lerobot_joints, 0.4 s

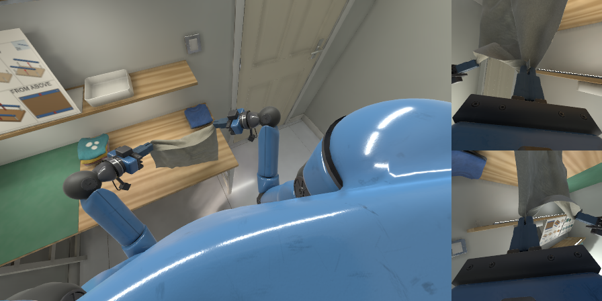R joints 19 2 136 55 -97 -38, 483 -163 353, 58 65 -48, -75 67 0, 2. L joints 11 1 138 49 -94 -34, 484 124 356, 59 -65 -48, 74 67 0, 3. Torso joints 767. Base. Camera 91 -27 856, 45 -20 -87, -41 -91 0
{"right_j1.pos": 18.9, "right_j2.pos": 1.8, "right_j3.pos": 136.1, "right_j4.pos": 54.5, "right_j5.pos": -97.4, "right_j6.pos": -38.4, "right_grip.pos": 2, "left_j1.pos": 11.1, "left_j2.pos": 0.6, "left_j3.pos": 138.3, "left_j4.pos": 48.8, "left_j5.pos": -93.7, "left_j6.pos": -34.5, "left_grip.pos": 3, "t1.pos": 767.1, "forward.pos": 0.0, "left.pos": 0.0, "turn_left.pos": 0.0}

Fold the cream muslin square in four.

{"right_j1.pos": 19.2, "right_j2.pos": 2.1, "right_j3.pos": 136.3, "right_j4.pos": 55.3, "right_j5.pos": -97.7, "right_j6.pos": -38.3, "right_grip.pos": 0, "left_j1.pos": 11.3, "left_j2.pos": 0.6, "left_j3.pos": 138.7, "left_j4.pos": 49.5, "left_j5.pos": -93.5, "left_j6.pos": -34.0, "left_grip.pos": 5, "t1.pos": 767.1, "forward.pos": -0.1, "left.pos": 0.0, "turn_left.pos": 0.0}
